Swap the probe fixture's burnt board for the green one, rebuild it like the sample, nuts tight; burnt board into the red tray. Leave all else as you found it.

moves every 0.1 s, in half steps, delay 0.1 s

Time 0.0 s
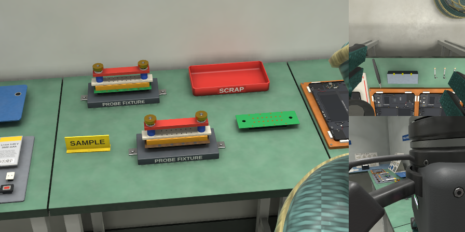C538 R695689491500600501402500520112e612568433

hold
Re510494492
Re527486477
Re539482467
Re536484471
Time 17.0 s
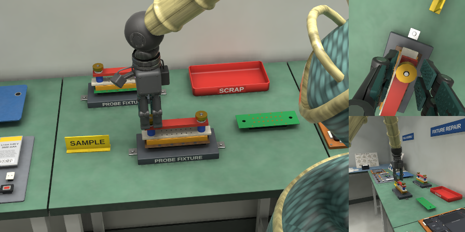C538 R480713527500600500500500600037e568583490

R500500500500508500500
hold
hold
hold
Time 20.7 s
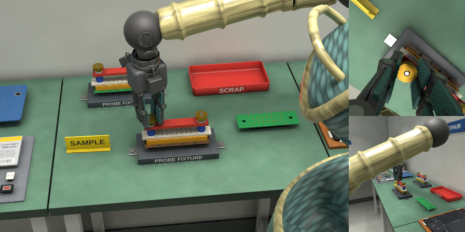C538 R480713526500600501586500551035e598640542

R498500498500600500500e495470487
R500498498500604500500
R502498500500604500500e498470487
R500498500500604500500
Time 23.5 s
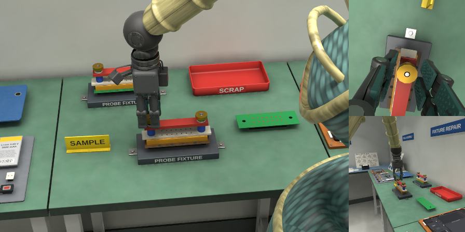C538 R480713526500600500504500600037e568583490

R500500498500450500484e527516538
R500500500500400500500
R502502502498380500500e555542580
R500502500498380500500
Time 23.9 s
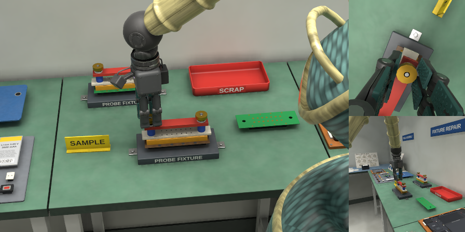C538 R480713526500600500458500591027e576588501

R500502500498380500500e550552575
R500502500498378502492
R500502502498380502500e544560568
R498502502500380500500e538560565
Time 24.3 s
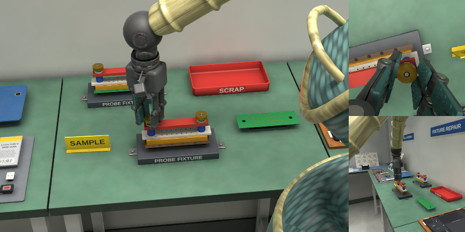C538 R480713526500600500403500523027e585599515

R498502502500380500500
R496502501498384502500e527554548
R496502501498386502500e524556546
R496502501500390502500e520554541
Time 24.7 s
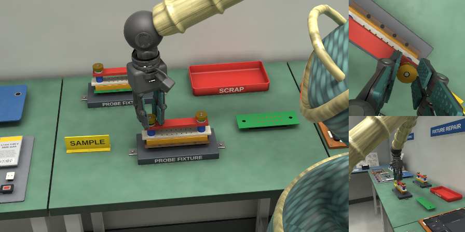C538 R480713526501600500420501440027e591611526

R494502499500390502500
R494502499500390502500e514548533
R494502499498390502500
R492502498498390502500e511548529
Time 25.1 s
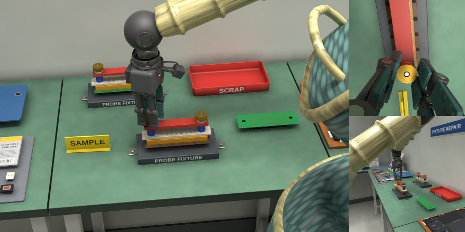C538 R481712527501600501489501401027e595620532

R493502496498390502500e511548527
R493502496498390502500e509546524
R493502495498392502500e508542522
R495502495498392502500e506540522
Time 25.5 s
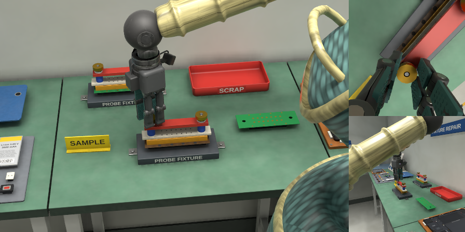C538 R480712527501600501565500424027e596629537

R495502495498394502500
R495502495498394502500e505538517
R497502495498394502500
R497502495498394500500e503536515
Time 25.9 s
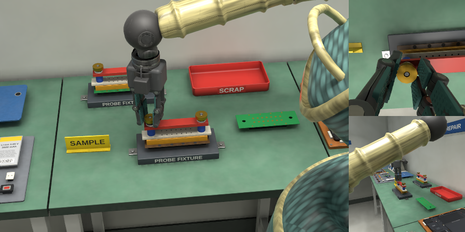C538 R480712527500600501600500493027e598636540

R497502495498396500500
R497502495498420500510e502526511
R499502496500498500500
R499502496500570500500e499484494
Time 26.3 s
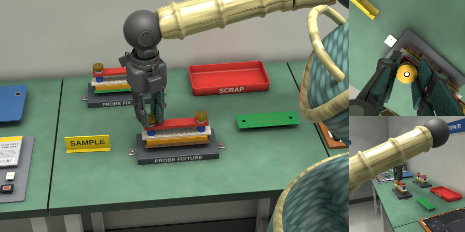C538 R480713527500600500586500551036e598640542

R498496498500600500500
R500498500500604500500e498472487
R500498500500604500500
R500500498500604500500e496470487
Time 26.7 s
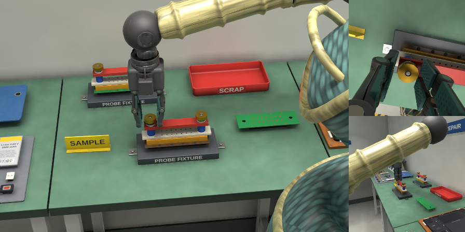C538 R480713526500600500598500481037e597634539

R498498500502606500500
R500500498500608500500e493468484
R500498500500608500500
R500500500500608500500e492464480
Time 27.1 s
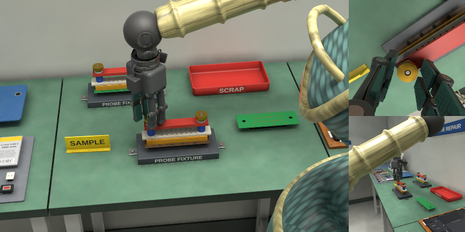C538 R480713526500600500555500416037e596626536

R498498500500608500500
R500500498500608500500e489460475
R500498500500610500500e489460473
R500500500500608500500e485458473
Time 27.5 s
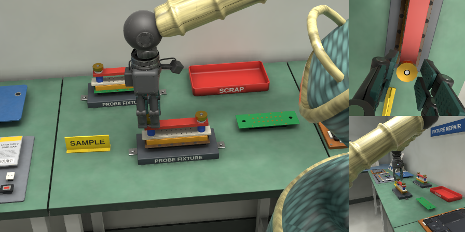C538 R480713526500600500477500403037e594618530

R500498500500608498500e484454468
R500498498500610498500
R500500498500612500500e480452459
R500498500502612500500e480454459
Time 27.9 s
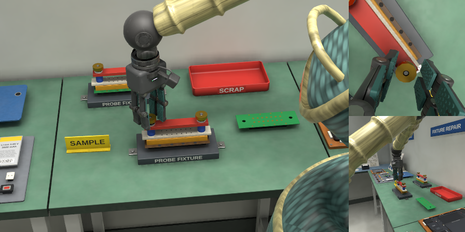C538 R480713526500600500413500451037e590607522

R500498500500612500500
R498498500500614500500e467448449
R498498500500618498500e464448444
R500500500500620498500
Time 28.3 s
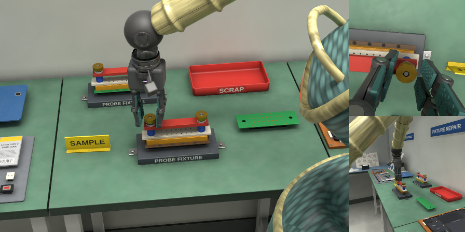C538 R480713526500600500406500534037e583596512

R502500500502618500500e458450433
R500498498502618500500
R500498498500618500500e449458427
R500498500500602500500
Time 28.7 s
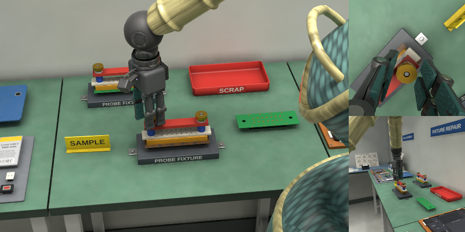C538 R480713526500600500457500590037e576588500

R500500500500556500500e475484464
hold
hold
hold
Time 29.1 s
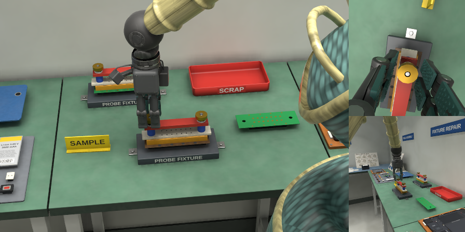C538 R480713526500600500504500600037e570584492

R498498498500450498484e524516533
R500500500500400500500
R501502504500382500500e554542578
R498502498500380500500
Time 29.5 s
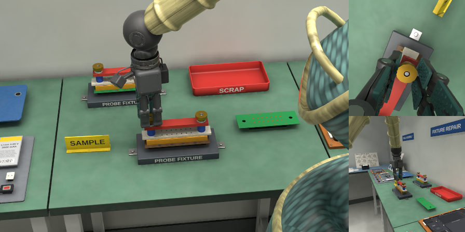C538 R480712527500600500458500591025e577589502

R498502498498380500500e547554573
R498502500498380502494
R498502500498382502500e540558565
R498502500498384502500
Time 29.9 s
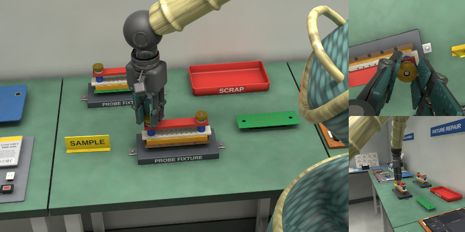C538 R480712526500600501403500523025e586600516

R498502500498384502500e532558555
R498502500498384500500e527558550
R498502500498388500500e524556546
R498502500498390502500
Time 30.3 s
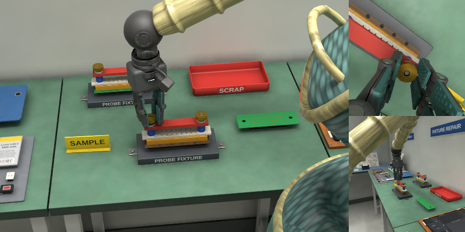C538 R480712527501600500419501442025e592612526

R498502500500390502500e517550536
R498502500500390502500
R498502500498390502500e512548531
R496502499500390500500e511548529
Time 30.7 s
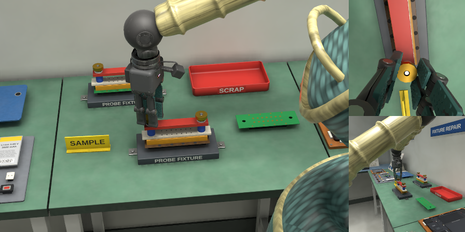C538 R480712527500600500487500401025e595621533

R496502499500390500500
R496502499498390502500e510542522
R496502499498392502500e508544522
R498502500498392500500
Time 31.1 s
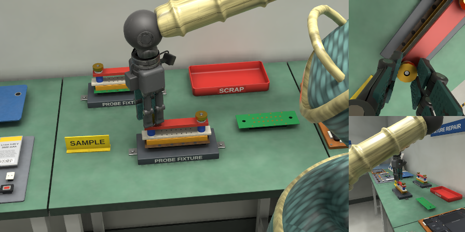C538 R480712527500600500563500423025e597630537

R496502497500394500500e504538519
R496502497500394500500
R496502499498396500500e503536515
R496502499498396500500
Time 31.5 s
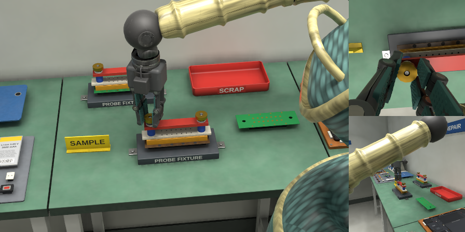C538 R480712527500600501600500491025e598637541

R496502499498394500500e504534513
R498502498500414502512
R496502497500490502500
R496500497500564500500e495484495
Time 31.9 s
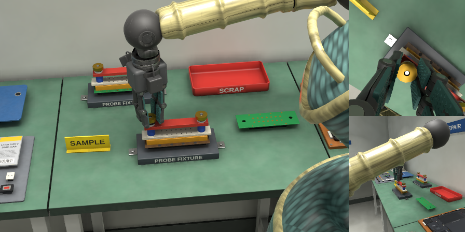C538 R480712527500600500586500551037e598641542

R498498498500598500500
R502500500498604500500e498474489
R502500500500606500500
R500500500500606500500e495470487
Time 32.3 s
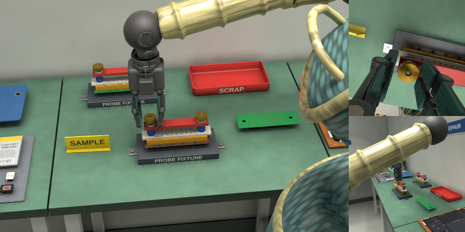C538 R480712527500600500599500483037e598634540

R498498498500604500500
R500500500500606500500e493468484
R500498500500608500500
R500498500500608500500e492466480
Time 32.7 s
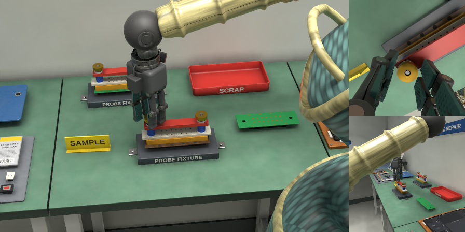C538 R480712526500600500565500424037e597629537

R500498498500608500500
R500500500500608498500e488462477
R498498500500608500500
R498500500500610500500e487458473
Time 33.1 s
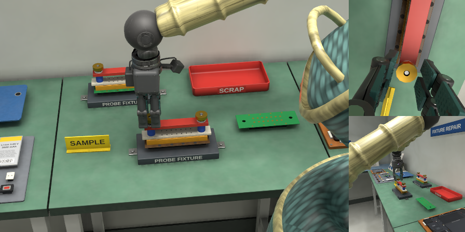C538 R480712527500600500479500402037e594618531

R500500498500610500500
R500498500500610500500e484454466
R500498500500612500500e481454464
R500498500500612498500e478452459
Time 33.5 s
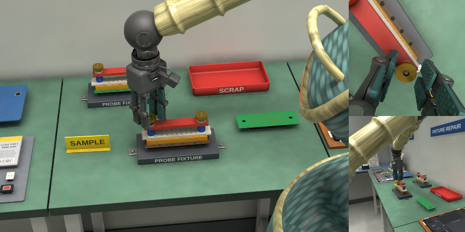C538 R480712526500600500414500449037e590608524

R500500498500612498500
R500498498500614500500e471448449
R500498498502616500500e470450447
R500498500500620500500
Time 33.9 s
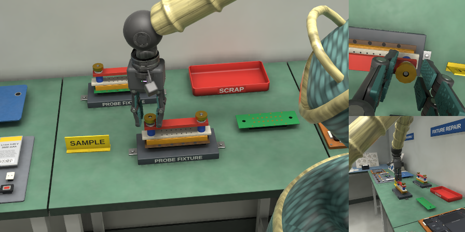C538 R480712526500600500405500532037e584597513

R498500500500620500500e458450434
R498498500502618498500e455454432
R502500500500620498500
R500498500500604500500e456462434
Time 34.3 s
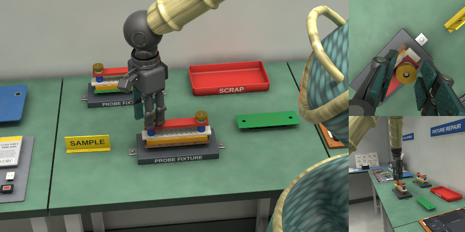C538 R480712526500600500466500594037e574587498

R500498500502560500500
hold
hold
hold
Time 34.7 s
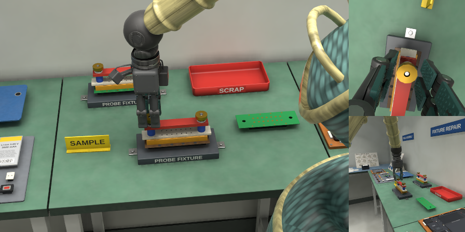C538 R480712527500600500504500600037e570584493

R498498498500484500484e500500500
R500498498500462500500e502500500
R500500500500428500500
R500500500500398500500e541532561
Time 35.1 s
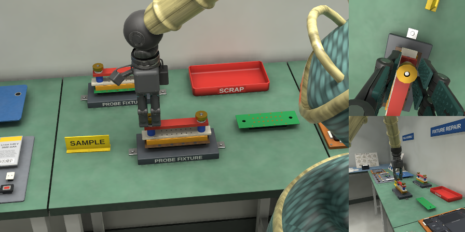C538 R480712526500600500484500599027e572585495

R498500500498382500500
R498500500498380500493e550550577
R498500500498380502504
R498500500498380502500e545558570
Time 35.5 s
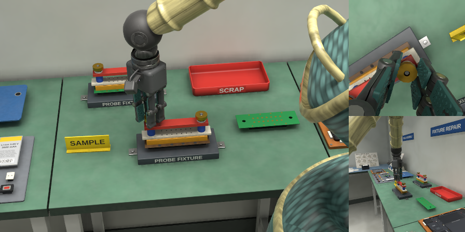C538 R480712526501600501415500552025e582594510

R498500500498382502500
R498500500498384502500e535558558
R498500500498386502500e532558555
R498500500498386502500e527556550
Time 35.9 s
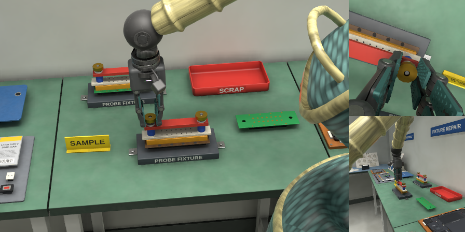C538 R480712527501600500406501467025e589606522

R498500500500388502500e522554545
R498500498500390502500
R498500500498392500500e517550536
R498500500498392500500
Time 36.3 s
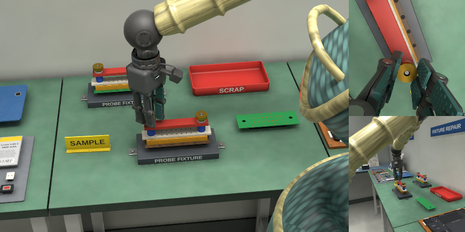C538 R480712527500600501461501408025e593616530

R498500500498392502500e514548529
R498500500498390502500e513548527
R498500500498390502500e511546527
R498500500498392502500e509542524
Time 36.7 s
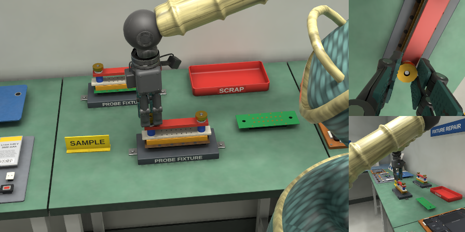C538 R480712527501600500541500409025e596626535

R498500500500394502500e508540520
R498500500500394500500
R498500500500394500500e505536517
R498500500500396502500
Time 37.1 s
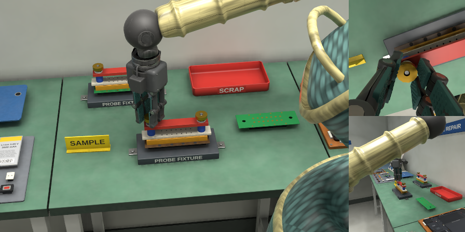C538 R480712527500600500594500465025e598633539

R498498500498396500500e503534515
R496498499500396500500
R496496499500396502500e504532513
R496496499500396502500
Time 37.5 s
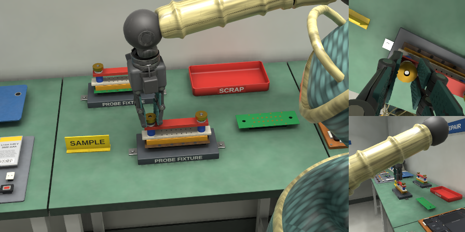C538 R480712527500600500591499541025e598640542

R498498500498396500500e502530511
R498498498500398500500
R498500498500432500500e501520506
R498498498500472502500
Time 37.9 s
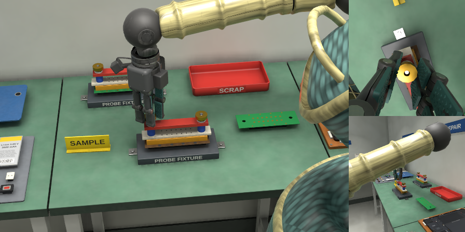C538 R480711527500600500539500592025e599645544

hold
R498498500500500500500
hold
R498490498
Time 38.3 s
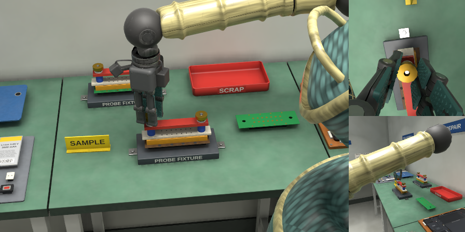C538 R480711527500600500534500594025e599646544

R498478498500504500500
R501468494500530500500
R507466487500564500500e508468489
R515478475500584500500e514470491
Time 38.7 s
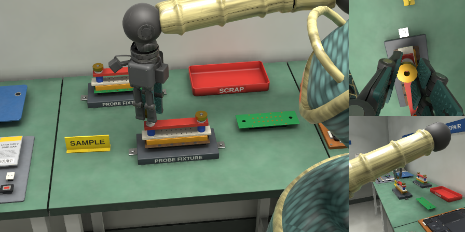C538 R480706526500600500548500588025e599641542

R526492462500592500500e519464487
R531502455500594500500e521464486
R532504451500594500500e521466486
R532508453500594500500e517466485
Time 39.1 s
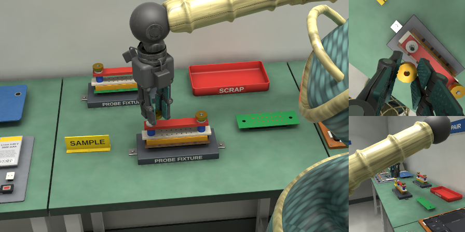C538 R486705518500600500593500537025e604633540

R529516457498596500500e513470486
R524520460498596500500e509470485
R521532465500596498500e503472486
R520542471500596498500e496474487
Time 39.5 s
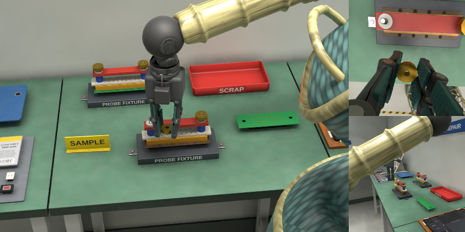C538 R492709509500600500594500467025e606627536

R517550475500598500500e496478489
R515552476500600500500e490478488
R515554476500600500500e484478487
R515554476500598500500e480476486
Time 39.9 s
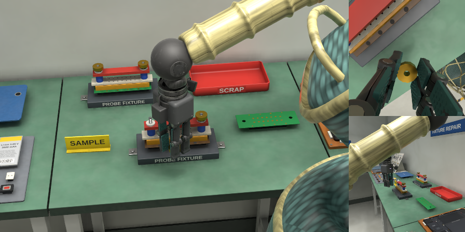C538 R496721503500600500547500412025e603622534

R512552482500594500500e478478487
R508550489500584500500e474484489
R503544495498564500500e477492493
R501534496498534500500e482500498
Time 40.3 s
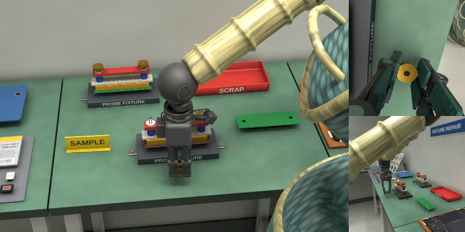C538 R498731500500600500489500401025e599619532

R500522498e489506502
R500510500e495506503
R500502500502500500514e500502502
hold
